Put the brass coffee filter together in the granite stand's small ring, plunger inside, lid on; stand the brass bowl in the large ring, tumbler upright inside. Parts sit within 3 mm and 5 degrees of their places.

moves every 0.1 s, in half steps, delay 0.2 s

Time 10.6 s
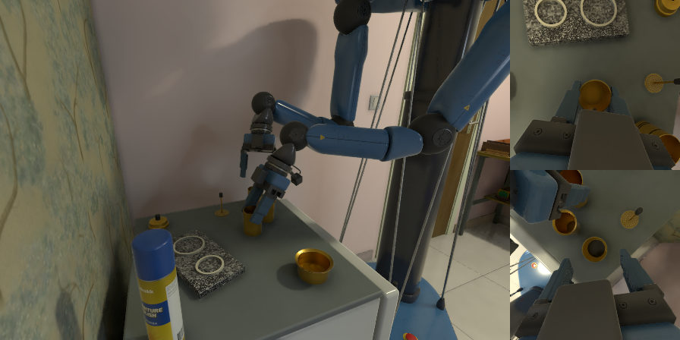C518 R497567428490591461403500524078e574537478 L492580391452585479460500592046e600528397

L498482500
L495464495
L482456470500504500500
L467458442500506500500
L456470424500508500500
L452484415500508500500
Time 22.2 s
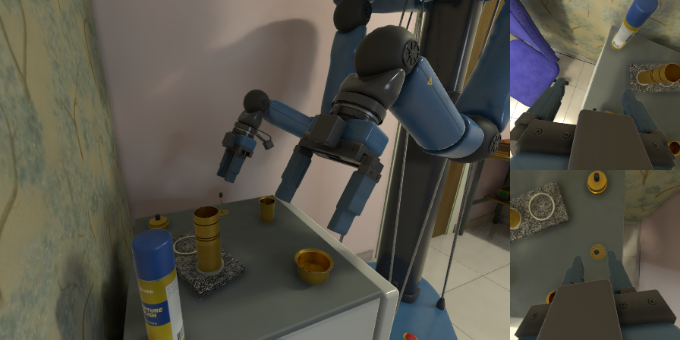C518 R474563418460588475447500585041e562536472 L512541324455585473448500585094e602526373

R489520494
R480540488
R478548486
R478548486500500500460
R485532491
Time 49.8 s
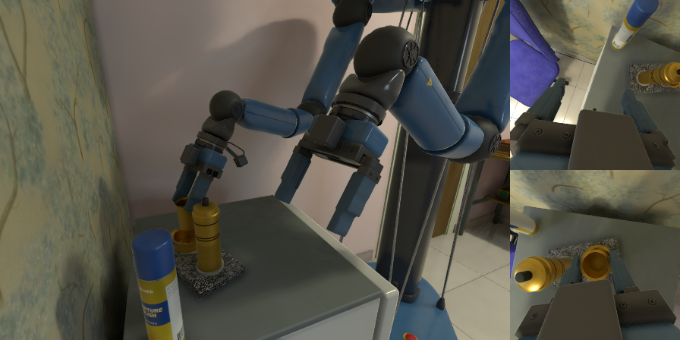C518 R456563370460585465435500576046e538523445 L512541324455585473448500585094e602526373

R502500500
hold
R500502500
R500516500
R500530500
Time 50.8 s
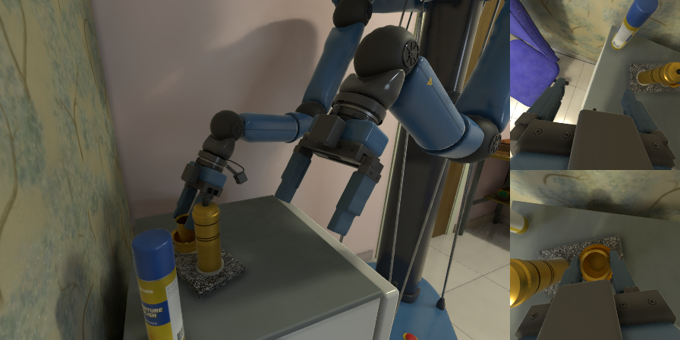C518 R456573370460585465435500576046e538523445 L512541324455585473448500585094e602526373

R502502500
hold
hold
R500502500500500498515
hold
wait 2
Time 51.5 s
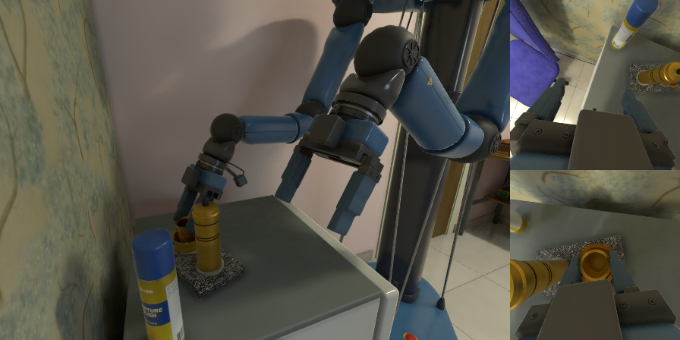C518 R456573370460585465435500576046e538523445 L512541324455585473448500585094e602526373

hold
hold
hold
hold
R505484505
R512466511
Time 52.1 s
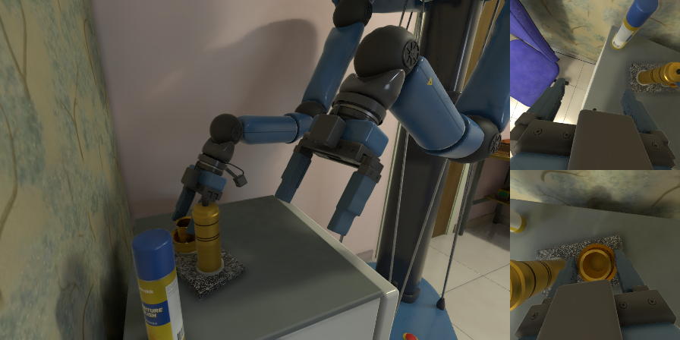C518 R456574370460585465435500576061e538523445 L512541324455585473448500585094e602526373

R521444518
R528422524500500502533
R533416529
R535422529
R528440524
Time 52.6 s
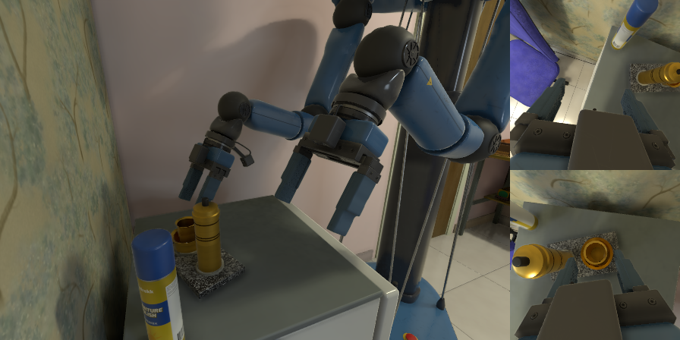C518 R462557376459584465435500576061e543527449 L512541324455585473448500585094e602526373

R519462516
R509482506
R502494500
hold
hold
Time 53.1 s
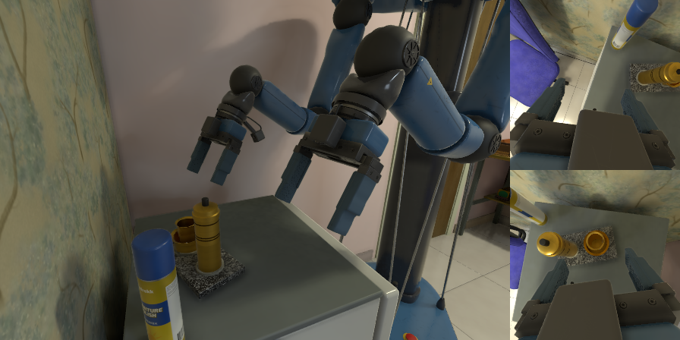C518 R467548379460585465435500576094e545528451 L512541324455585473448500585094e602526373

hold
hold
hold
hold
hold
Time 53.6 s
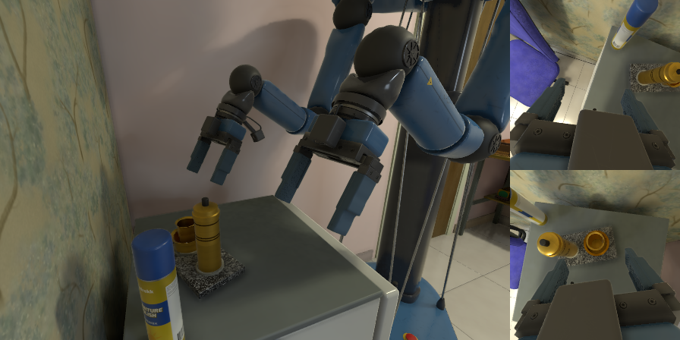C518 R467548379460585465435500576094e545528451 L512541324455585473448500585094e602526373

hold
hold
hold
hold
hold
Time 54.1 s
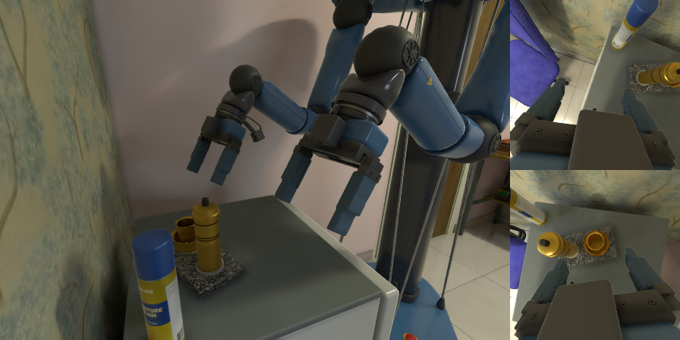C518 R467548379460585465435500576094e545528451 L512541324455585473448500585094e602526373

done
